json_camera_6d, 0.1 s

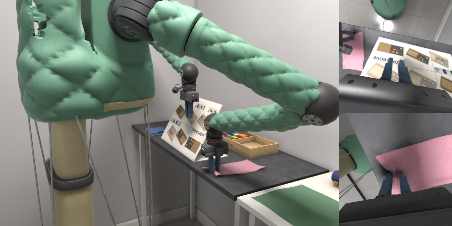R 195 246 1316, 4 97 23, 92 -12 38, 19. L 96 11 1485, 1 98 21, -40 -19 90, 16. Base. Camera 537, -1 -98 -21
{"right": {"position": [0.195, 0.246, 1.316], "rotation": [-0.395, -0.202, 0.896, 0.918, -0.125, 0.377], "gripper": 0.019}, "left": {"position": [0.096, 0.011, 1.485], "rotation": [-0.917, 0.094, -0.387, -0.398, -0.189, 0.898], "gripper": 0.016}, "base": [0.000, 0.000, 0.000]}

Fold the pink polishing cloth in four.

{"right": {"position": [0.200, 0.248, 1.318], "rotation": [-0.395, -0.201, 0.896, 0.918, -0.124, 0.377], "gripper": 0.010}, "left": {"position": [0.096, 0.011, 1.485], "rotation": [-0.917, 0.094, -0.387, -0.398, -0.188, 0.898], "gripper": 0.016}, "base": [0.000, 0.000, 0.001]}
